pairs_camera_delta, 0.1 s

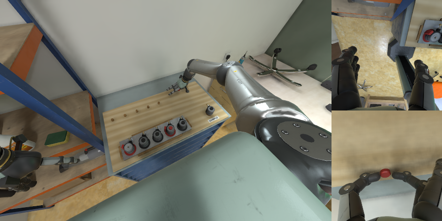R 111 -184 973, -24 33 91, -88 31 -35, 23, tips 0 -23 129, 23 102 129, 0 18 130, -23 100 131. L -409 214 394, 0 58 81, 90 -35 25, 126, tips 0 76 145, 23 -74 147, 0 -74 147, -23 -74 147. Base. Camera 1551, 0 -58 -81

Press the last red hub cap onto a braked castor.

R: position x=+0 y=+2 z=+1 rotation rx=+0.1 ry=+0.0 rz=+0.0 grip=-8 thumb thumb_x=+0 thumb_y=+4 thumb_z=+0 index index_x=+0 index_y=+0 index_z=+0 middle middle_x=+0 middle_y=-5 middle_z=+1 ring ring_x=+0 ring_y=+3 ring_z=-3 | L: position x=+0 y=+0 z=+0 rotation rx=+0.1 ry=+0.0 rz=+0.0 | base forward=+0 left=+0 turn_left=+0.0
